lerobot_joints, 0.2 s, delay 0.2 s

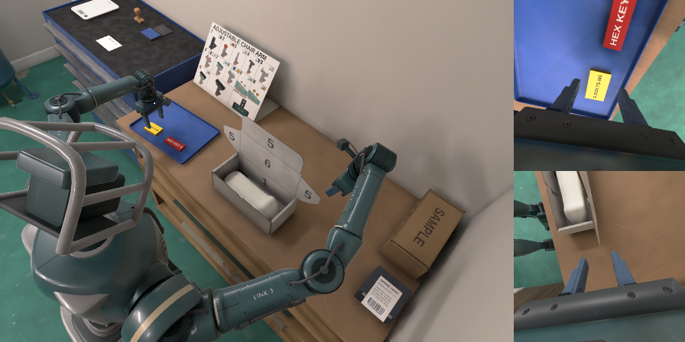R joints 101 32 -84 48 -73 99 -71, 602 -243 1079, 0 33 -94, 100 2 0, 40. L joints 79 70 -87 70 -91 83 -79, 468 535 876, -1 1 -100, -98 -19 1, 64. Torso joints 370. Base. Camera 43 -411 1845, 46 38 -80, 70 -71 5
{"right_j1.pos": 100.6, "right_j2.pos": 31.7, "right_j3.pos": -83.5, "right_j4.pos": 47.9, "right_j5.pos": -72.7, "right_j6.pos": 99.1, "right_j7.pos": -70.8, "right_grip.pos": 36, "left_j1.pos": 79.4, "left_j2.pos": 70.1, "left_j3.pos": -86.8, "left_j4.pos": 70.1, "left_j5.pos": -91.4, "left_j6.pos": 82.9, "left_j7.pos": -79.0, "left_grip.pos": 58, "t1.pos": 370.5, "forward.pos": 0.0, "left.pos": 0.0, "turn_left.pos": 0.0}

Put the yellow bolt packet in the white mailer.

{"right_j1.pos": 100.5, "right_j2.pos": 31.9, "right_j3.pos": -83.5, "right_j4.pos": 48.2, "right_j5.pos": -72.7, "right_j6.pos": 98.9, "right_j7.pos": -70.8, "right_grip.pos": 36, "left_j1.pos": 74.2, "left_j2.pos": 68.5, "left_j3.pos": -88.5, "left_j4.pos": 64.3, "left_j5.pos": -90.0, "left_j6.pos": 76.0, "left_j7.pos": -83.2, "left_grip.pos": 58, "t1.pos": 372.1, "forward.pos": 0.0, "left.pos": 0.0, "turn_left.pos": 0.0}
